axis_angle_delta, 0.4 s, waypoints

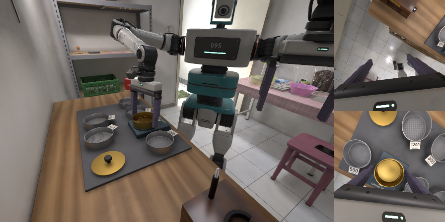R 478 -215 59, 13 -3 -99, -27 -96 0, 112. L 505 246 212, 0 0 -100, 0 -100 0, 128. Base. Camera 955 74 384, -83 -32 -46, -37 93 2

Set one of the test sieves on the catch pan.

right position: 0.0 -0.2 1.6; rotation: -0.56 -0.80 0.19 0.1; gripper: 11.6
base: 0.0 0.0 0.0
